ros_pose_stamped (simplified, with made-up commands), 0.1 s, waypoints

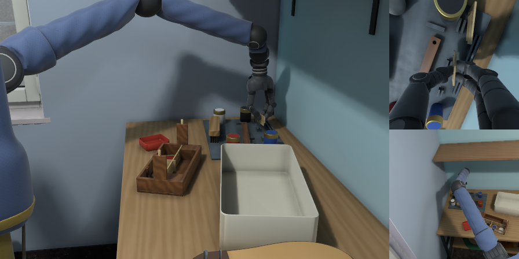R -53 -1205 73, -2 -8 -100, -33 -94 9, 0, tips 0 -10 176, 15 10 178, -15 10 177. Base. Camera -1210 -4 616, 76 -56 -34, -60 -80 -1
pose: {position: {x: -0.0530, y: -1.2051, z: 0.0733}, orientation: {x: 0.985, y: -0.168, z: -0.005, w: 0.043}}
gripper: {position: 0.0000}
thumb: {thumb_x: 0.0000, thumb_y: -0.0105, thumb_z: 0.1757}
index: {index_x: 0.0152, index_y: 0.0096, index_z: 0.1775}
middle: {middle_x: -0.0152, middle_y: 0.0095, middle_z: 0.1774}
base: {forward: 0.0000, left: 0.0000, turn_left: 0.000}

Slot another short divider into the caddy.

pose: {position: {x: -0.0587, y: -1.1092, z: 0.1203}, orientation: {x: 0.946, y: -0.323, z: -0.011, w: 0.040}}
thumb: {thumb_x: 0.0000, thumb_y: 0.0177, thumb_z: 0.1590}
index: {index_x: 0.0152, index_y: -0.0127, index_z: 0.1664}
middle: {middle_x: -0.0152, middle_y: -0.0127, middle_z: 0.1663}
base: {forward: -0.0001, left: -0.0001, turn_left: -0.001}
